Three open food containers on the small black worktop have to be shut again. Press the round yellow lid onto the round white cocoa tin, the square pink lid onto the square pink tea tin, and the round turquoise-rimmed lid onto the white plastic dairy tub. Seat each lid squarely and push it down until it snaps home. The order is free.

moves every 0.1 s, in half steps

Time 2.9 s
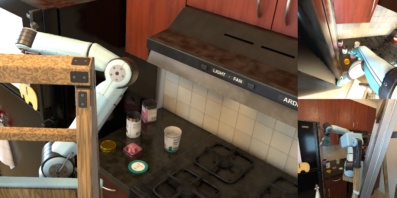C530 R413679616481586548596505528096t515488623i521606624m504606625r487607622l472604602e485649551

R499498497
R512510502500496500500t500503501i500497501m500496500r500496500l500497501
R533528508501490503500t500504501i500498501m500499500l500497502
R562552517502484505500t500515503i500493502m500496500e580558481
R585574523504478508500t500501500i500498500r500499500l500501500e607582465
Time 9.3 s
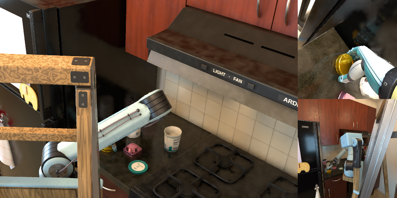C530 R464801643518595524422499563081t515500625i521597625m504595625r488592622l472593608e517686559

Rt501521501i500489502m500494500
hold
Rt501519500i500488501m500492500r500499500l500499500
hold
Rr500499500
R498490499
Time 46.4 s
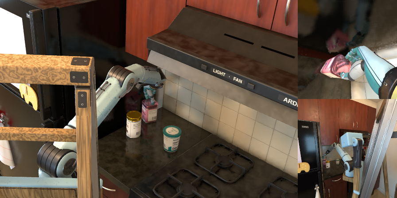C530 R518772716514599508461498592051t513513624i521578625m504579625r488580622l472582609e481687610

R501568496499498502500i501503501e510530508
R501568496t504505501e512530507
hold
Rt505506501i502504501
hold
Rt506507501i502505501
R501562496
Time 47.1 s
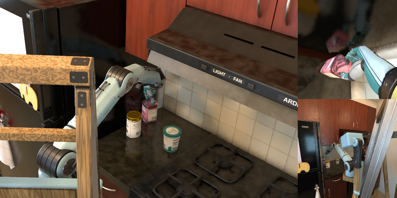C530 R518772716515599508461498592051t513513624i521578625m504579625r488580622l472582609e481687611

R501528496t506507501
R500492496t506507501
R502472490504498500500
R501460479511498498500t506503500i501505501m500502500r500501500l500502500
R501448462522500493500t502495500i500505500m500506500r500505500l501502500
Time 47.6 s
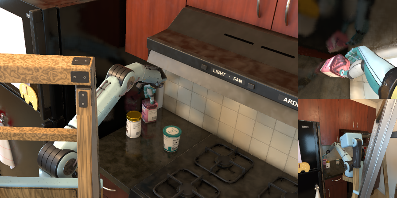C530 R518769714515598511460496592049t520519625i522584626m504580625r488581622l472583609e481684608

R500448442528500487500t497488499i499505499m500509500r500508500l500508500
R493454423532500484500t496485499i499507499m500510500r500510500l500509499
R488458406532500482500t496485499i499509499m500511500r500511500l500509498
R485464403529500485500t498487500i500510500m500511500r500511500l500508496
R485470409524500488500t499488500i500509500m500511500r500510500l500508497
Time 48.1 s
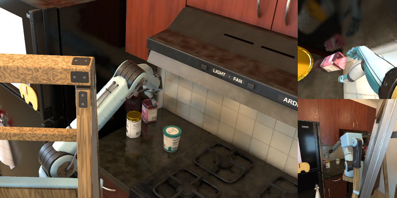C530 R518761701524593529460482590081t515499624i521596625m504595625r488596622l473594607e492669585

R484476428519500490500t500490499i500509499m500511500r500511500
R486482446514498492500t500493499i500507499l499507496
R489488466l499506497
Rl500503498
R496496492
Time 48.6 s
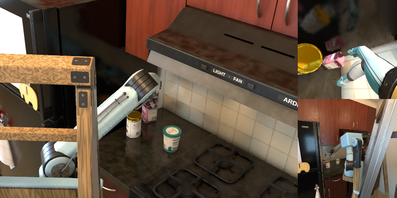C530 R516758691528588538458476588096t515488623i521606624m504606625r488606622l472604602e503670567

R497498497502500501500l500501500
hold
hold
R498496499
hold
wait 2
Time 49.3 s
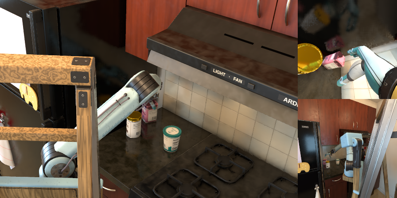C530 R516758691528588538458475587096t515488623i521606624m504606625r488606622l472605602e504671566

hold
hold
hold
hold
hold
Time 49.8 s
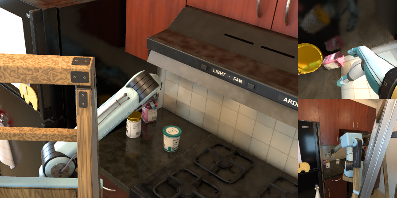C530 R516758691528588538458475587096t515488623i521606624m504606625r488606622l472605602e504671566

hold
hold
hold
hold
hold
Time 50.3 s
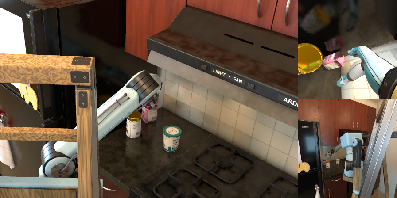C530 R516758691528588538458475587096t515488623i521606624m504606625r488606622l472605602e504671566

done
